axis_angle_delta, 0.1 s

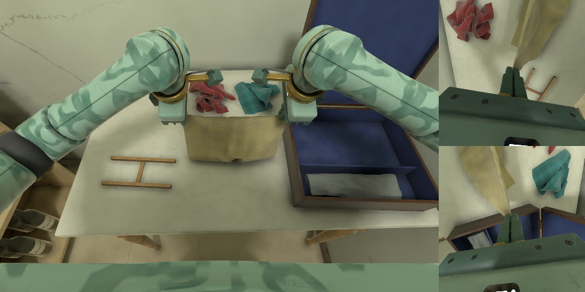R 471 -157 169, 29 0 -96, 96 0 29, 2. L 474 91 168, 31 0 -95, -95 1 -31, 2. Base. Head 0 58. Camera 132 0 566, 53 0 -85, 0 -100 0

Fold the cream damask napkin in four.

right position: 0.4 0.0 2.8; rotation: 0.00 -0.99 -0.17 3.0; gripper: 0.3
left position: 0.5 0.0 2.8; rotation: 0.00 -1.00 0.00 3.0; gripper: 0.3
base: 0.0 0.0 0.0
